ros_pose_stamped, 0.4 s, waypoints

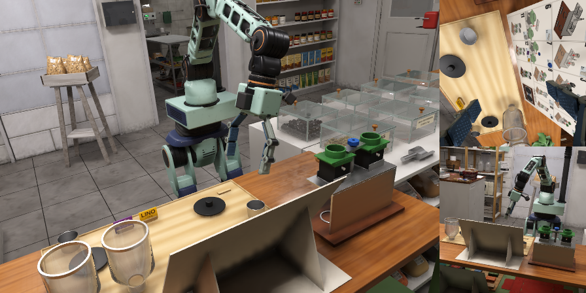R 642 -206 274, 2 -30 -95, 100 3 1, 125. Base. Camera 1256 -618 647, -80 45 -41, 52 85 -8
pose: {position: {x: 0.6417, y: -0.2060, z: 0.2737}, orientation: {x: 0.690, y: 0.708, z: -0.101, w: 0.112}}
gripper: {position: 0.1251}
base: {forward: 0.0000, left: 0.0000, turn_left: 0.000}

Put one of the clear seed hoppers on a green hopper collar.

pose: {position: {x: 0.6223, y: -0.3549, z: 0.2655}, orientation: {x: 0.654, y: 0.725, z: -0.142, w: 0.165}}
base: {forward: 0.0000, left: 0.0001, turn_left: 0.000}
